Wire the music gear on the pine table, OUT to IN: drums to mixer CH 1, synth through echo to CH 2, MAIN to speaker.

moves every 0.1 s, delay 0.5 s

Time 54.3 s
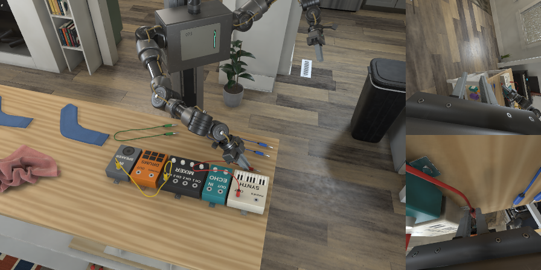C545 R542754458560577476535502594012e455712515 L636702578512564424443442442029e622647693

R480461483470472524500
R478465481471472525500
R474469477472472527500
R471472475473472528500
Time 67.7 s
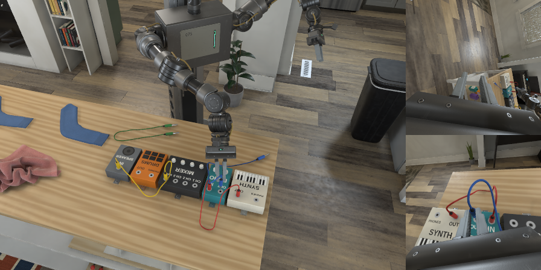C545 R513736425502565424400499497012e466677517 L635702578512564424443442442029e622647693

R500517500
R500518501
R500518501500500500500
R500521501
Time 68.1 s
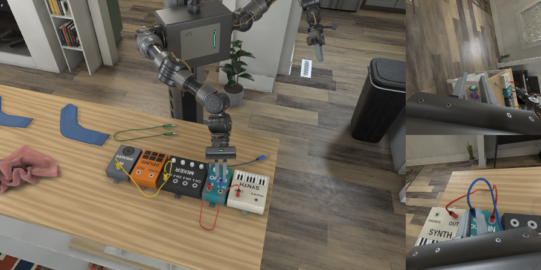C545 R513737425502565424400500497012e466677517 L636702578512564424443442442029e622647693

R500520501
R500522501
R500523501
R500522501
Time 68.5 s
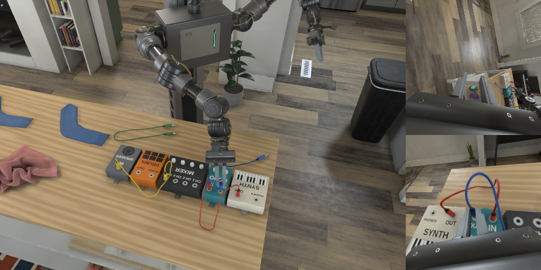C545 R513742425503564423400501498012e465680516 L635702578512564424443442442029e622647693

R500517500
R500512500
R500509500
hold
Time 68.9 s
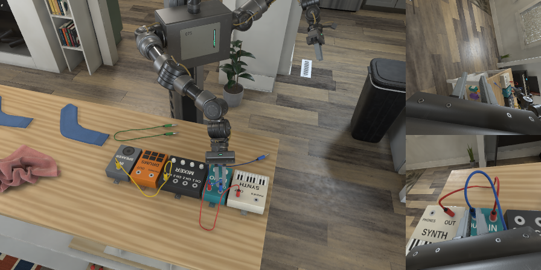C545 R513743425503561421400502498012e465682516 L635702579513564424443442442029e622647693

hold
R500512501
R500515501
R500519501
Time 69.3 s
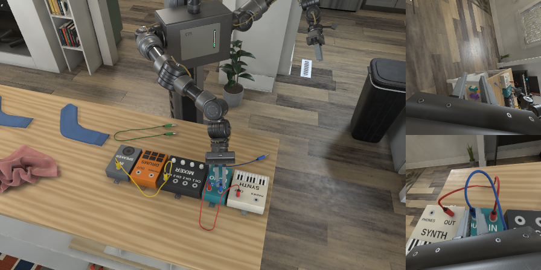C545 R513743425502562422400501498012e465682516 L635702579512564424443442442029e622648693

R500521501
R500520501
R500516501
R500508501
